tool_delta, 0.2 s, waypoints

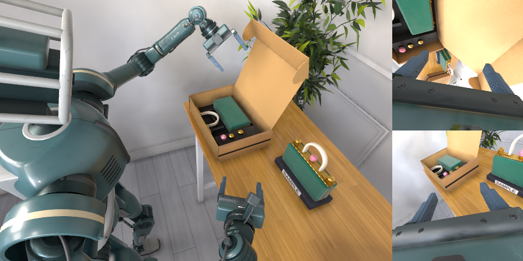R 114 578 323, 20 31 93, 98 0 -21, 86. L 135 472 828, 66 69 -31, 75 -61 24, 110. Base. Camera 777, -2 73 68, 100 2 0

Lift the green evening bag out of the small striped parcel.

R500500500 L519474530516507492500 B500500500
